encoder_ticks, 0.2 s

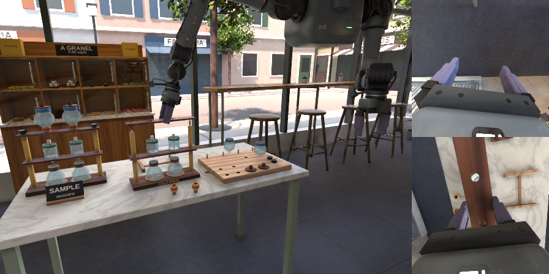R joints -16 107 -78 88 8 0 -8, 73 -783 998, 8 -30 -95, -97 -24 0, 53. L joints 9 -7 -39 89 -1 -101 41, 389 -50 967, 0 0 -100, 0 100 0, 94. Torso joints 623. Base. Camera 1110 -818 1181, -95 20 -25, 21 98 -2
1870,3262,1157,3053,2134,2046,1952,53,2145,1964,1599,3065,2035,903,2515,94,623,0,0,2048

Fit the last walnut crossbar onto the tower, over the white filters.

1869,3255,1162,3050,2126,2037,1949,42,2145,1964,1599,3065,2035,903,2516,94,623,0,0,2048
